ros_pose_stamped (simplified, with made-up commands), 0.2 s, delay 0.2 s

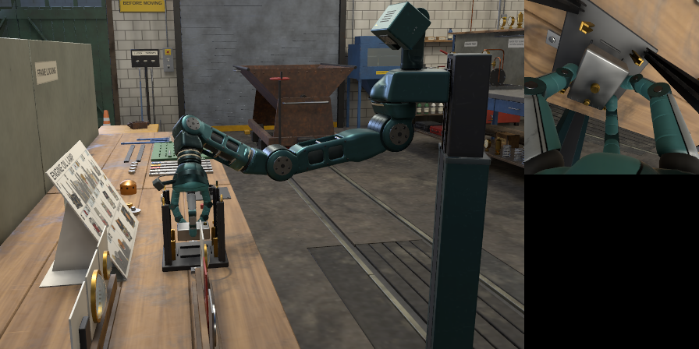R 564 338 83, 1 -1 -100, 39 -92 1, 50, tips 0 -58 152, 18 10 153, -18 11 154. Base. Camera 84 1539 517, 23 -94 -23, -97 -24 -1
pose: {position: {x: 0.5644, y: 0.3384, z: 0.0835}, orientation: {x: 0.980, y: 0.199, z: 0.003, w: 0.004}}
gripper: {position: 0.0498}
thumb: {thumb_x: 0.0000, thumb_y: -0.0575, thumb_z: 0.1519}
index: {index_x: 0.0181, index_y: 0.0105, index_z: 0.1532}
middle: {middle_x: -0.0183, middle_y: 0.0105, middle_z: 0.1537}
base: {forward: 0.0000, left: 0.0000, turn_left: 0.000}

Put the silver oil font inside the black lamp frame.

pose: {position: {x: 0.5650, y: 0.3401, z: 0.0614}, orientation: {x: 0.980, y: 0.199, z: 0.004, w: 0.008}}
gripper: {position: 0.0351}
thumb: {thumb_x: 0.0000, thumb_y: -0.0218, thumb_z: 0.1449}
index: {index_x: 0.0015, index_y: 0.0007, index_z: 0.1439}
middle: {middle_x: -0.0006, middle_y: 0.0008, middle_z: 0.1442}
